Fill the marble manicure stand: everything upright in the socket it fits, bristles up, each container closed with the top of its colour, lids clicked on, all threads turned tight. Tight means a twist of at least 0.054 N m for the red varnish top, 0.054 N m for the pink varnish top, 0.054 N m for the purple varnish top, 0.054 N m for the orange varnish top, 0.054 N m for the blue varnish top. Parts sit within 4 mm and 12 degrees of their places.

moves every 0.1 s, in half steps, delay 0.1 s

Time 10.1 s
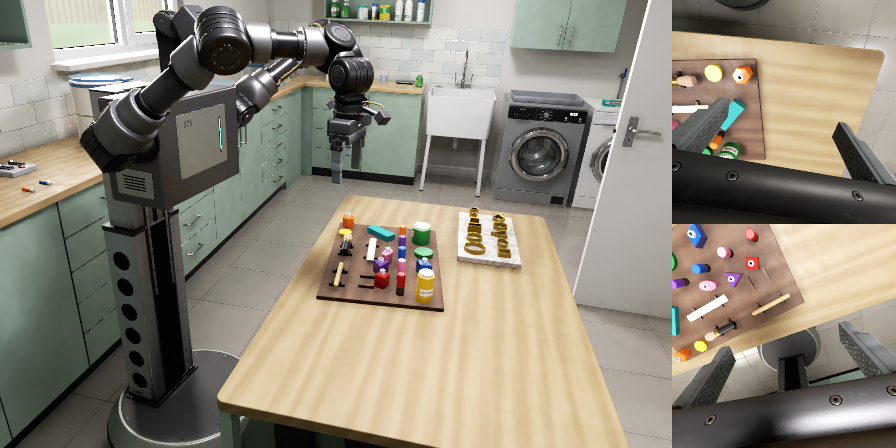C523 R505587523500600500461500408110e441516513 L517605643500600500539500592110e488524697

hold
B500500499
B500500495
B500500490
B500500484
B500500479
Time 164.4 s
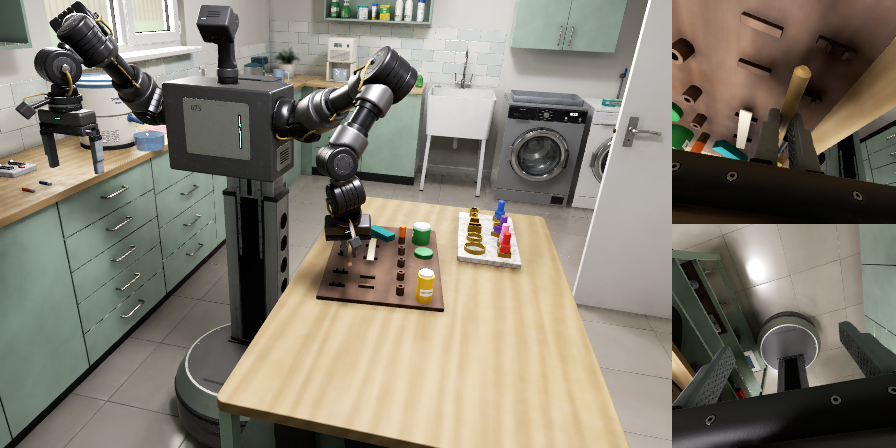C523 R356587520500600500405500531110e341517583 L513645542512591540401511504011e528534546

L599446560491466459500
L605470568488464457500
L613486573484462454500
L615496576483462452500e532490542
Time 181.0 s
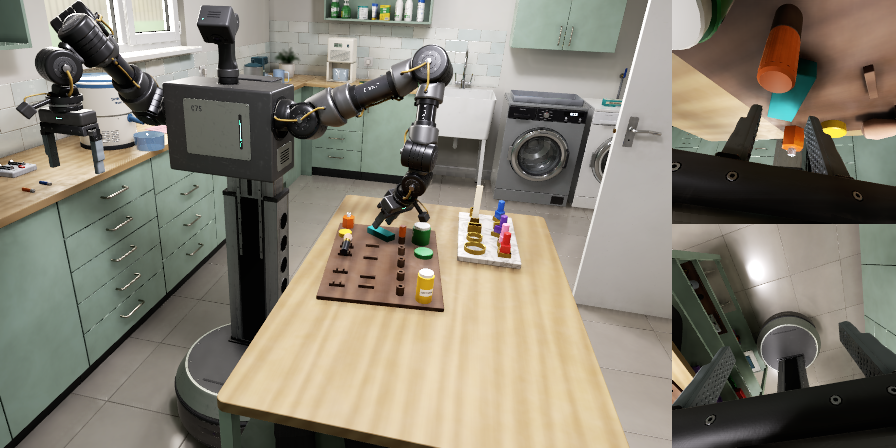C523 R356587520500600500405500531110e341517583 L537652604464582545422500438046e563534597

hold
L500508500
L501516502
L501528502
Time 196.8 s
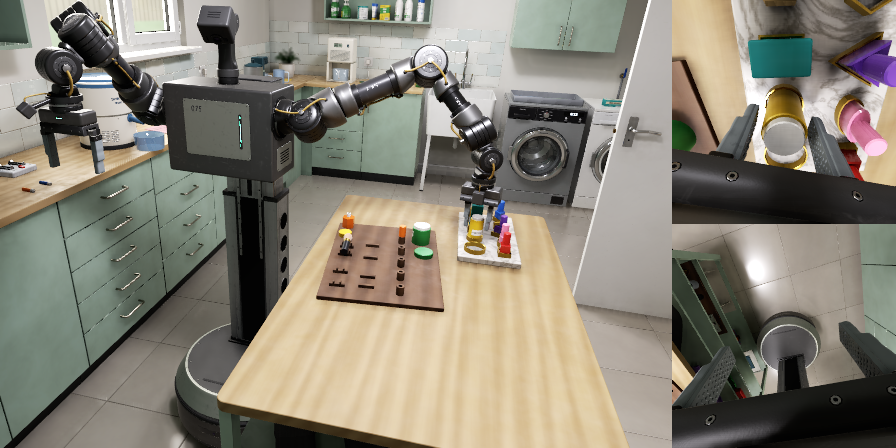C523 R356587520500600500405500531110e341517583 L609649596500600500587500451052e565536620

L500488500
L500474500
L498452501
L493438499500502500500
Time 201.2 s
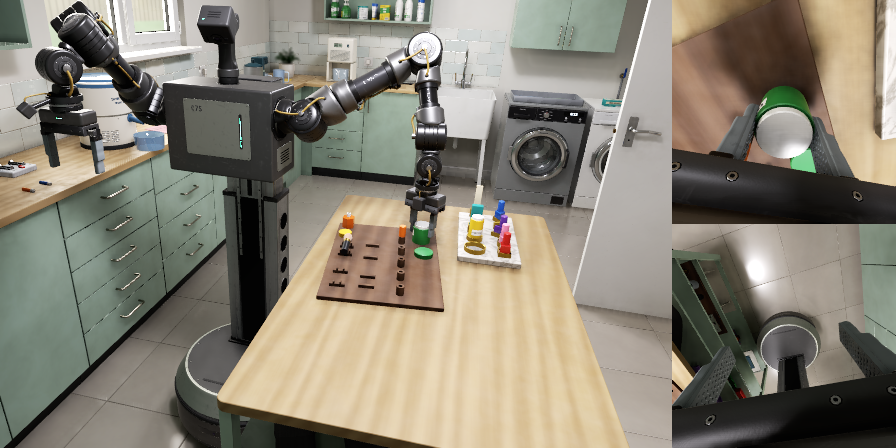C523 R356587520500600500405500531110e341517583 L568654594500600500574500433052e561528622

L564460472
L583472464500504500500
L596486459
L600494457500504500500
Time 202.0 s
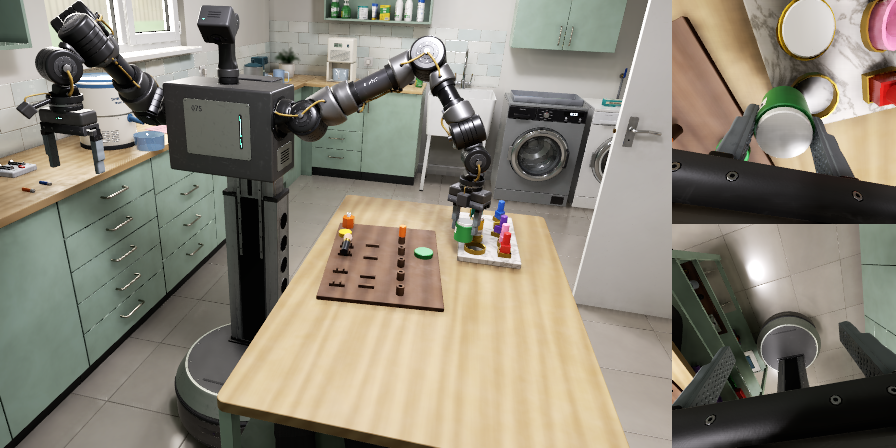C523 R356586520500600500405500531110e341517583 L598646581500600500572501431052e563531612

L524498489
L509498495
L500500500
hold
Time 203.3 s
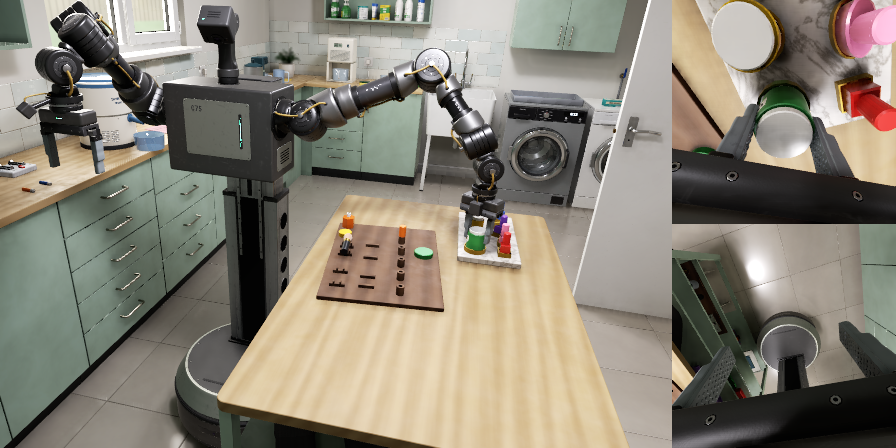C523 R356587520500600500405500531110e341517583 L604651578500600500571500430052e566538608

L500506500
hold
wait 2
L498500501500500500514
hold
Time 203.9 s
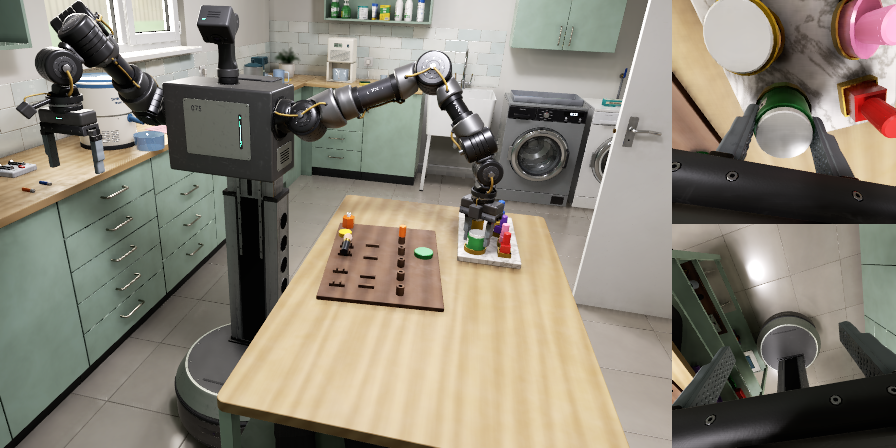C523 R356587520500600500405500531110e341517583 L604653578500600500571500430052e566539607

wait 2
L500500500
hold
L500494500
L500484500
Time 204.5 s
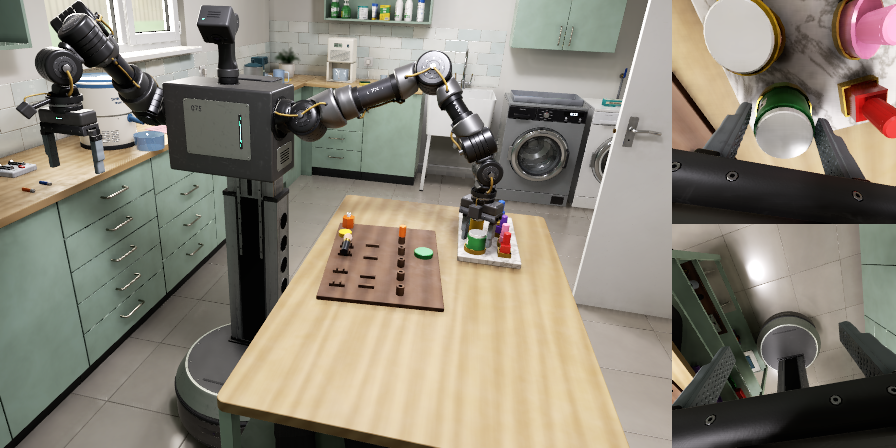C523 R356587520500600500405500531110e341517583 L604653578500600500571500430066e566539607

L498466501
L496448500
L480440497
L456444494500498500500
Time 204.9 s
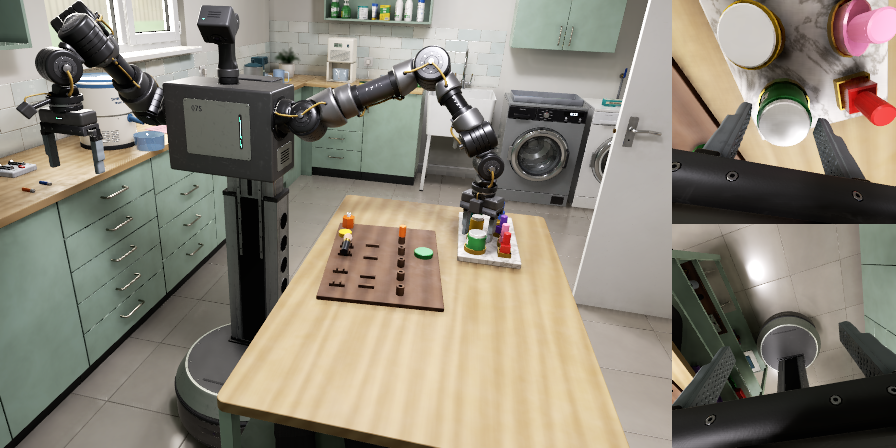C523 R356587520500600500405500531110e341517583 L604647578500600500571500430066e565535609

L431462490501496502500
L415480487501494502500
L408504486500494500500
L406528487500492500500
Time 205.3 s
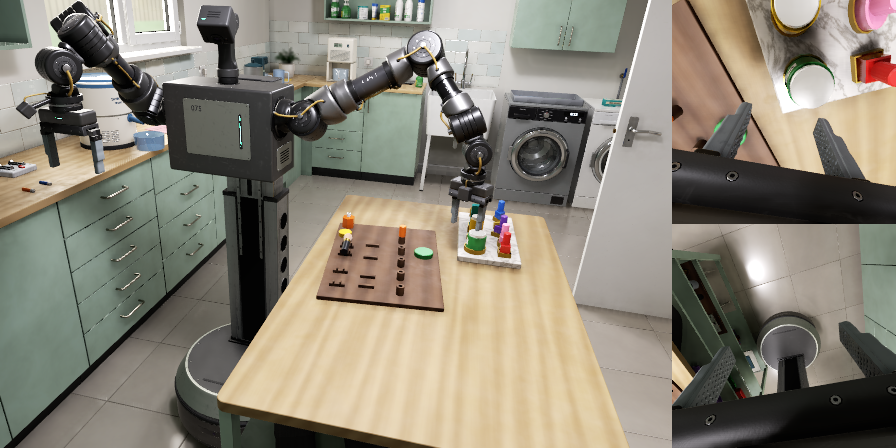C523 R356587520500600500405500531110e341517583 L592639576500600500573500432066e560526612

L405552486
L408568486499494503500
L420566487499494503500
L441550491
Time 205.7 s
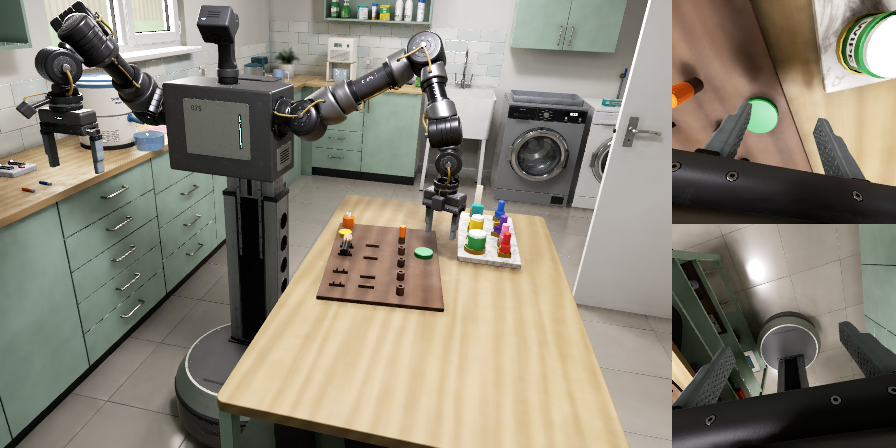C523 R356586520500600500405500531110e341517583 L574648574500600500576500435066e562529611

L463528495500498500500
hold
L496502500
hold
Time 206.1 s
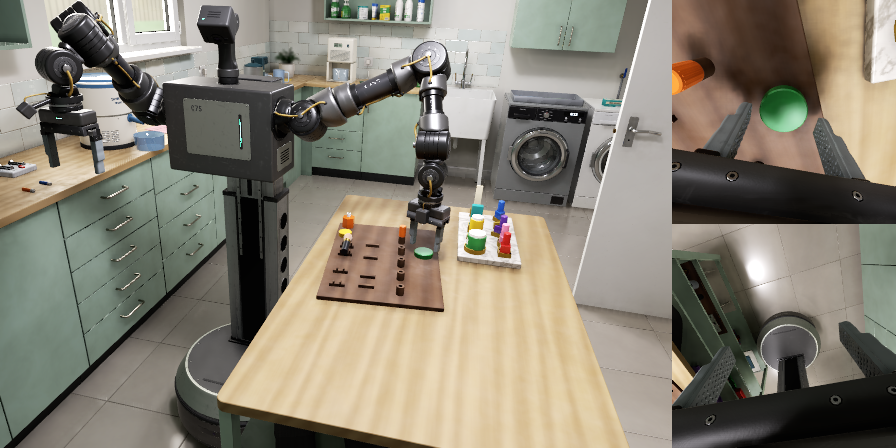C523 R356587520500600500405500531110e341517583 L566655572500600500577500437066e564534608

hold
L500506500
L500514500
L500524500
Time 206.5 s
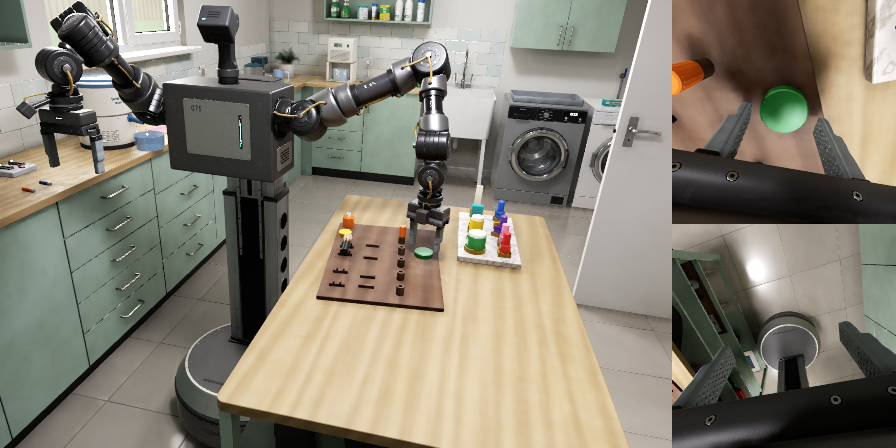C523 R356587520500600500405500531110e341517583 L566656572500600500577500437066e564534608

L500528500
L500524500
L501514502
hold
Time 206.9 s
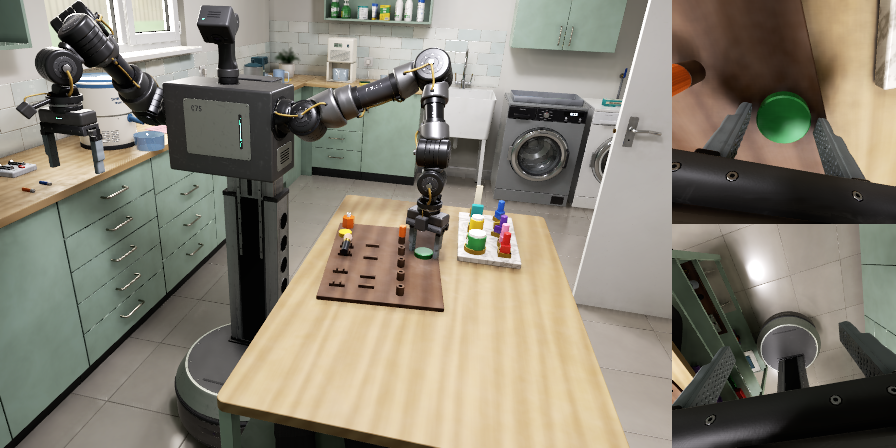C523 R356587520500600500405500531110e341517583 L566660572500600500577500437066e566538606

hold
hold
L500500500500500500460
L500500500500500500460
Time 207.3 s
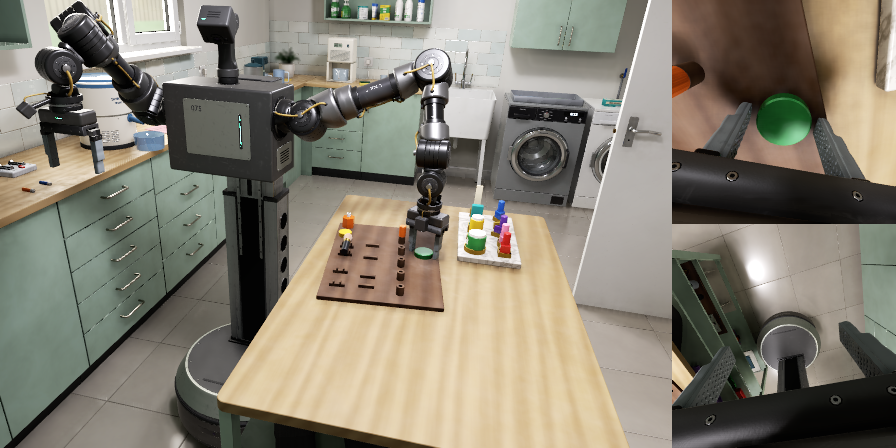C523 R356587520500600500405500531110e341517583 L566661572500600500577500437066e566538606

L500500500500500500460
L500500500500500500460
L500500500500500500490
L498500501500500500490
L498500501500500500490
hold
L500500500
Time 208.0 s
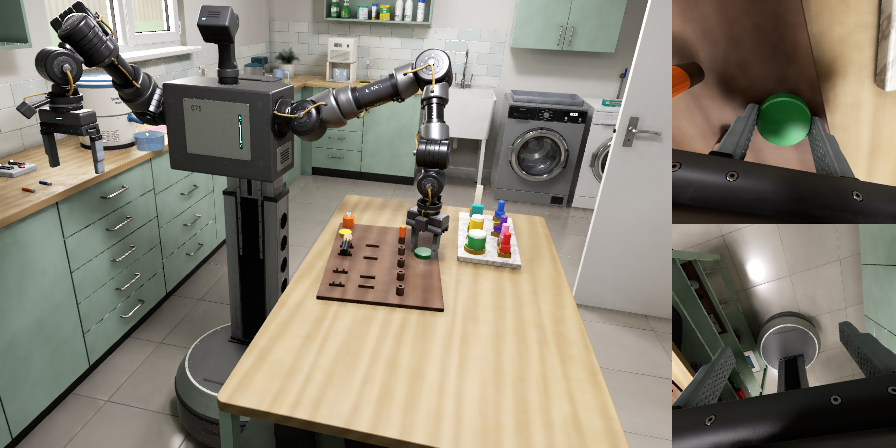C523 R356587520500600500405500531110e341517583 L566661572500600500577500437053e566538606

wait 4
L500490500
L504476500
L523452504500502500500
L543434508
L566422512500504500500
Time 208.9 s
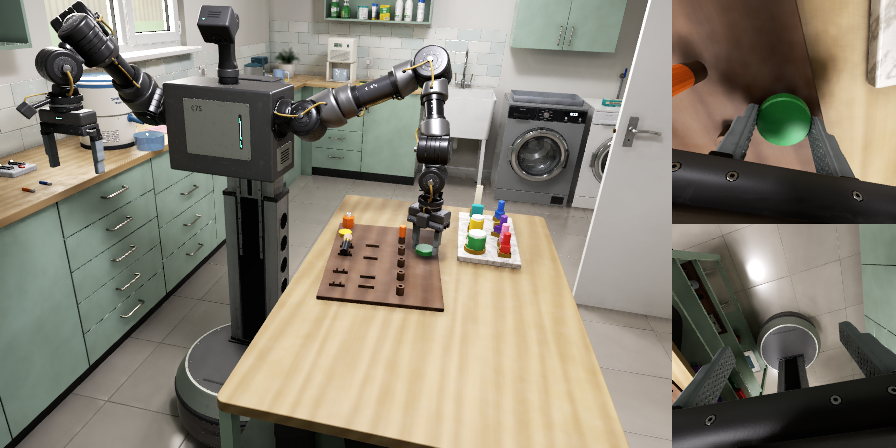C523 R356587520500600500405500531110e341517583 L567656572500600500577500436053e564535608

L582420512500506500500
L594430513500508500500
L598448512500506500500
L599476514500506500500
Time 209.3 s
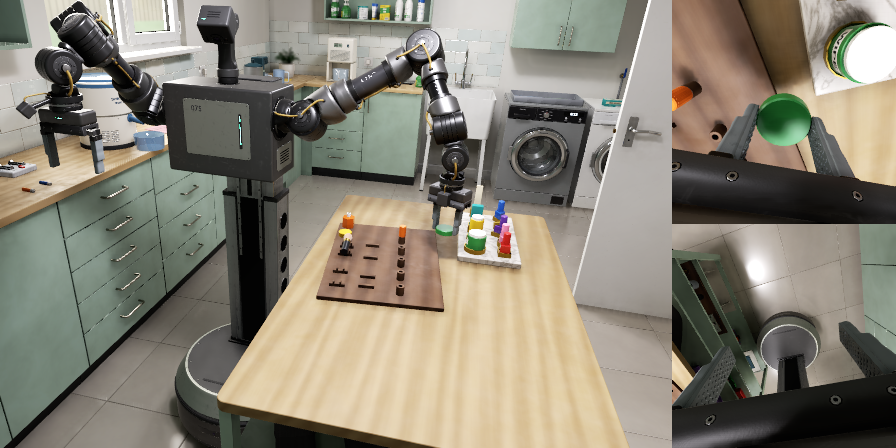C523 R356586520500600500405500531110e341517583 L582641575500600500575500434053e560526613

L597500515500506500500
L582514512499506498500
L558516509
L530510504501502497500
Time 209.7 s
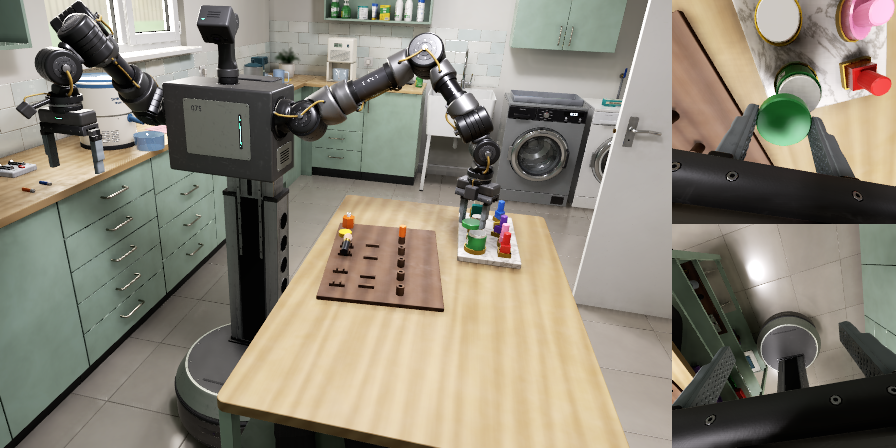C523 R356587520500600500405500531110e341517583 L601639577499600500572501431053e562529611

hold
hold
hold
hold
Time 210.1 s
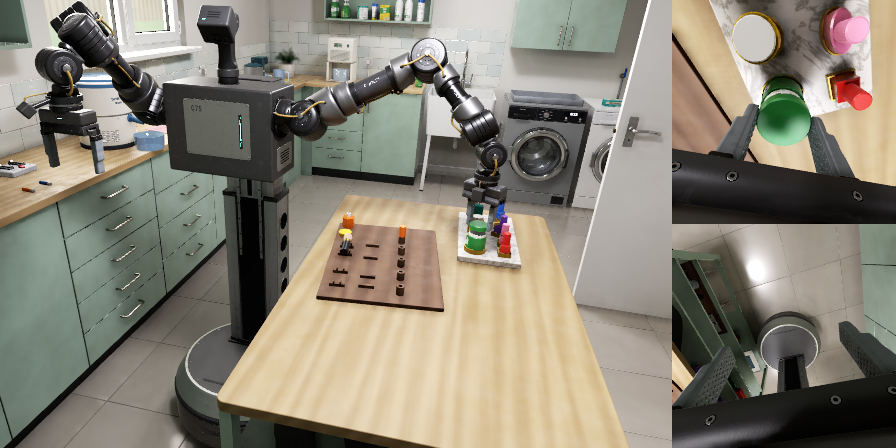C523 R356587520500600500405500531110e341517583 L604641578500600500571500430053e563531610

L500504500
L498508501
L497514499
L497516499
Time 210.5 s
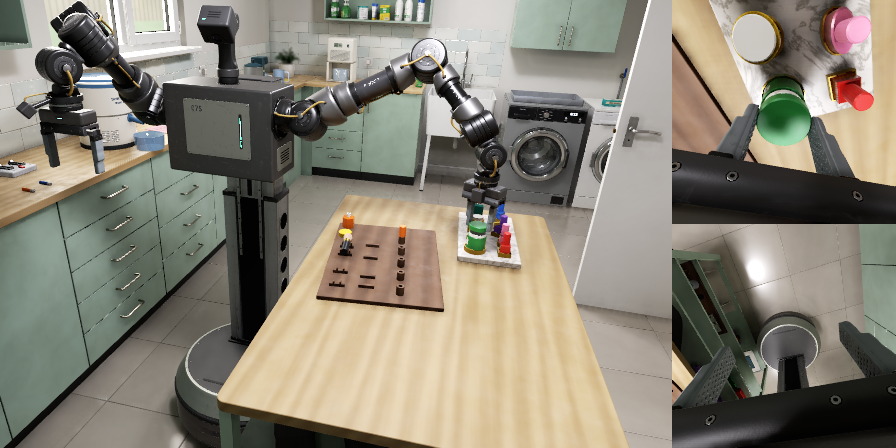C523 R356586520500600500405500531110e341517583 L604641578500600500571500430053e563531609

L498518501
L501518502
L500514500
L500510500
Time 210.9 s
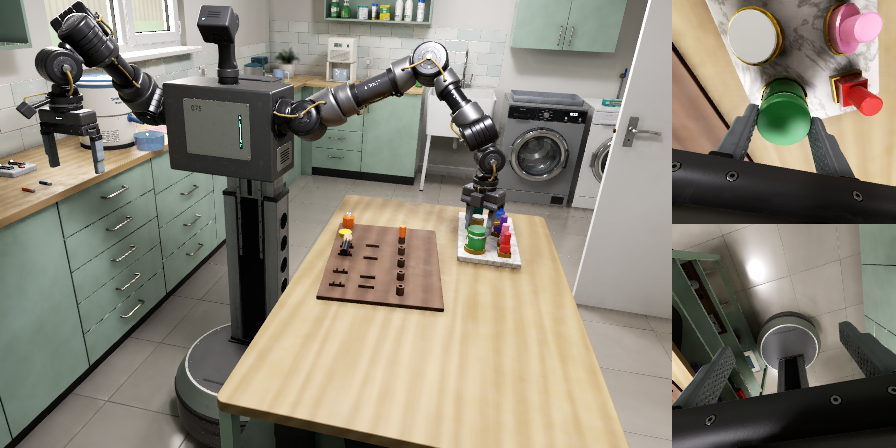C523 R356587520500600500405500531110e341517583 L604645578500600500571500430053e564534609

hold
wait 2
L500506500
L500508500
L500514500
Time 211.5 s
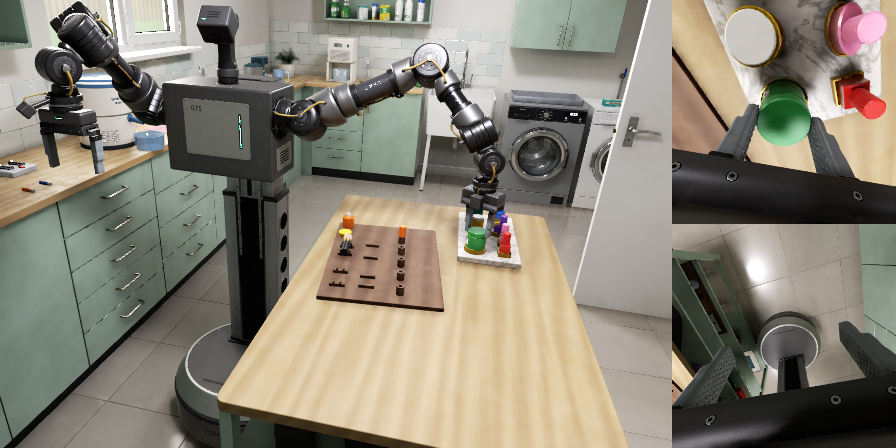C523 R356587520500600500405500531110e341517583 L604646578500600500571500430053e564534609

L500518500
L500520500
L497520499
L499520498
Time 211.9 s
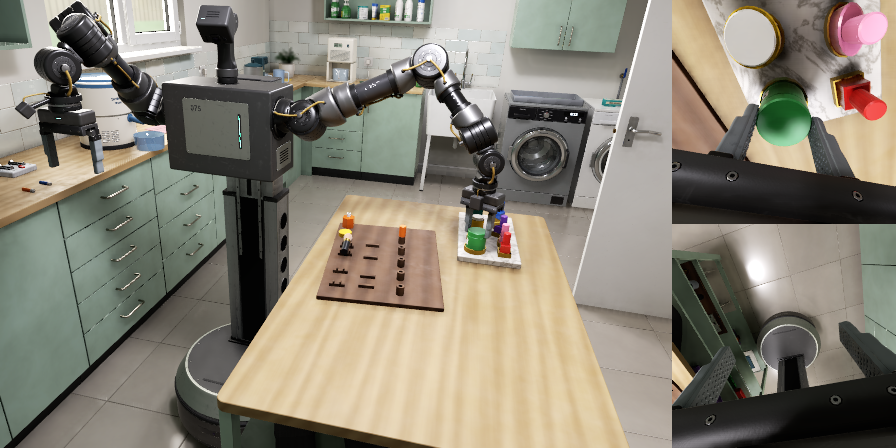C523 R355587520500600500405500531110e341517583 L604646578501600500571499430053e565535609

hold
L499510498
L499506498
L499498498
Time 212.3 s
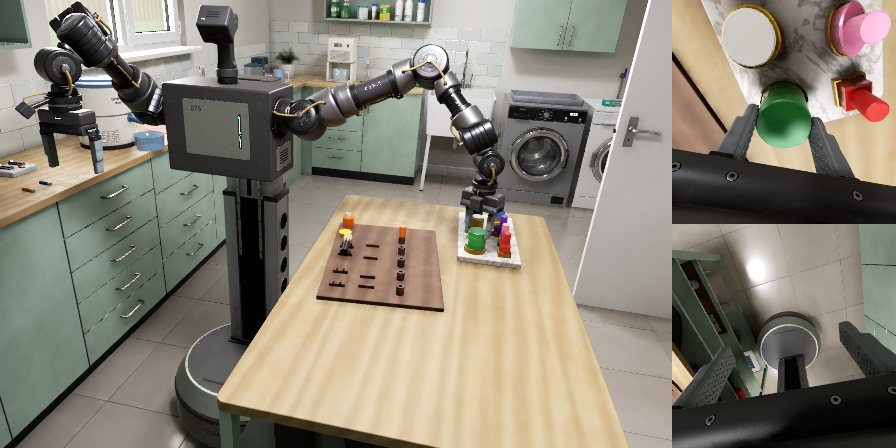C523 R355587520500600500405500531110e341517583 L604647578501600500571500430052e565535609

L499488498
L498484501
L498484501498500501500
L498490501
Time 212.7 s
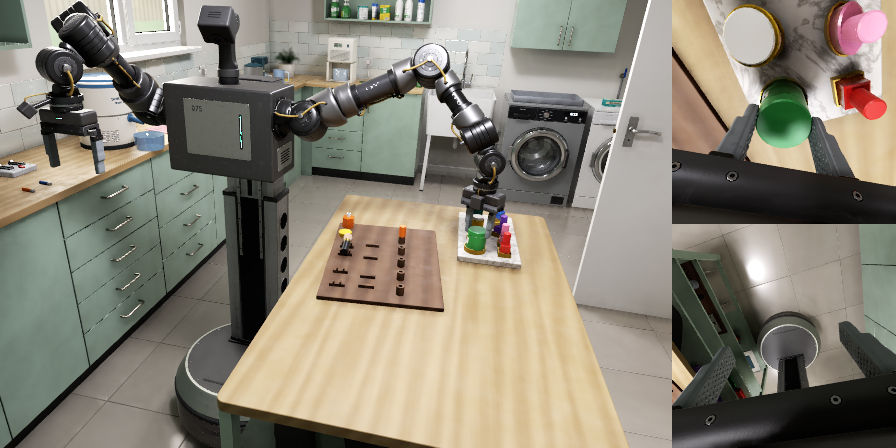C523 R356586520500600500405500531110e341517583 L604646578500600501571500430052e564534609

hold
hold
hold
hold
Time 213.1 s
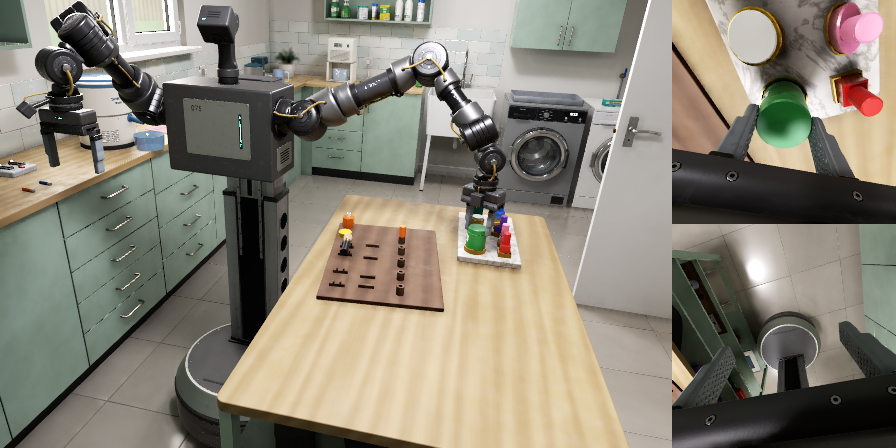C523 R356586520500600500405500531110e341517583 L604644578500600500571500430052e564533609

L498500501
L498502501
L500506500
L500508500
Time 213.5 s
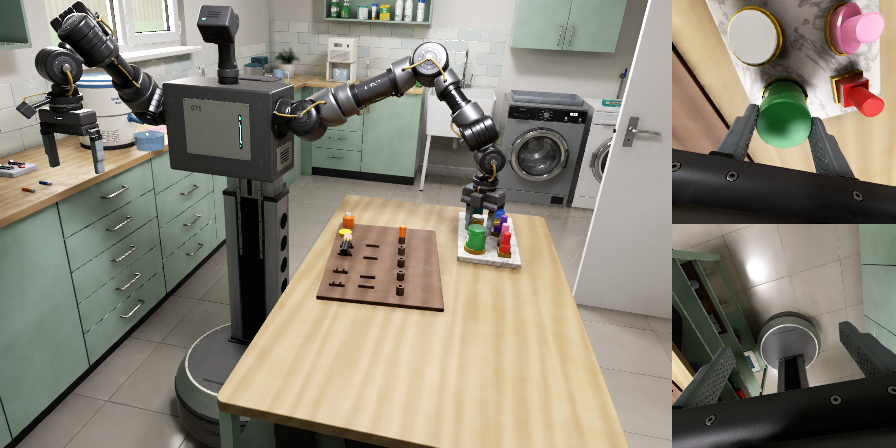C523 R356586520500600500405500531110e341517583 L604645578500600500571500430052e564534610

L500506500
L500504500
hold
hold
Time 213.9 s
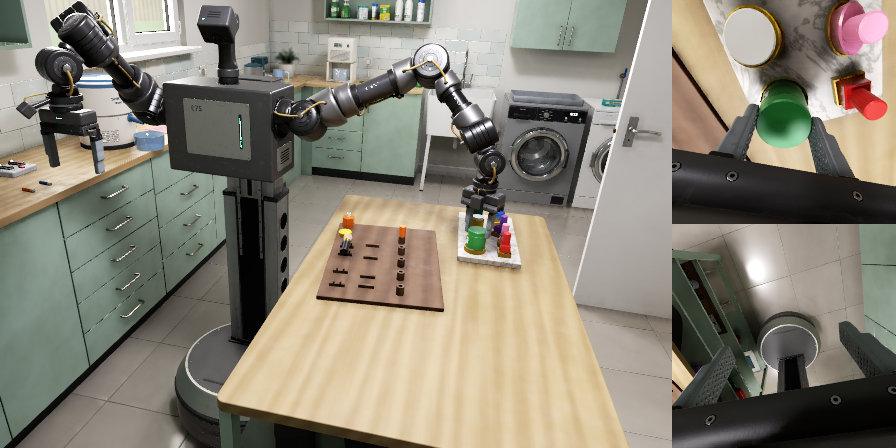C523 R356587520500600500405500531110e341517583 L604646578500600500571500430052e564535609

hold
L498500501500500500514
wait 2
L500498500
L500494500
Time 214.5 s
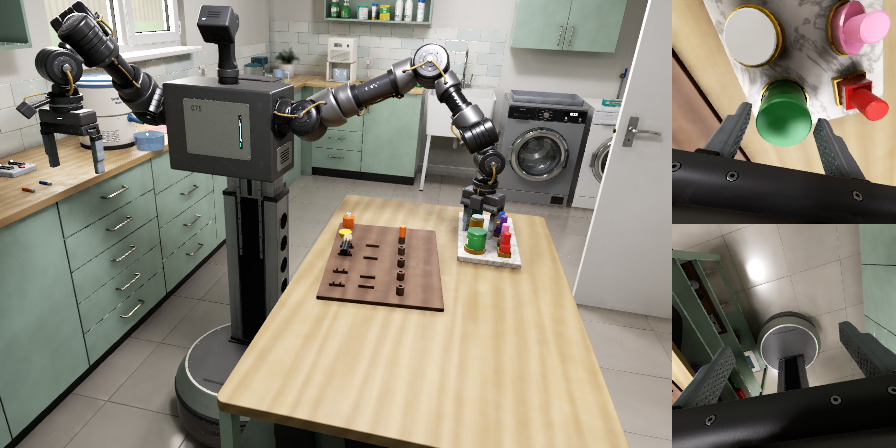C523 R356587520500600500405500531110e341517583 L604646578500600500571500430066e565535609

L500484500
L500464500
L498438501
L498412501
